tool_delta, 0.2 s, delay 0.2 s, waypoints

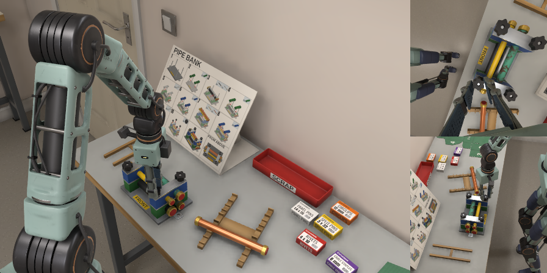R -138 852 831, 0 100 0, 20 0 98, 29. Base. Camera 974, 0 63 78, 100 0 0

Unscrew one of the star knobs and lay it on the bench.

R500500500500501443492 B500500500
